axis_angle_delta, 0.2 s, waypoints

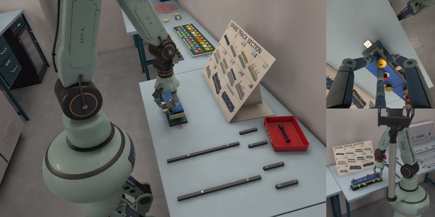R 278 108 89, -1 1 -100, -38 92 1, 30, tips 0 -23 146, 20 12 147, -20 11 147. Base. Camera 179 -620 677, 7 77 -63, 97 -20 -13

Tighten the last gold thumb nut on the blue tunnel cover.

position: 0.0 0.0 0.0; rotation: 0.00 0.00 1.00 28.5; gripper: 3.0; thumb: 0.0 0.1 0.0; index: 0.0 0.0 0.0; middle: 0.0 0.0 0.0
base: 0.0 0.0 0.0
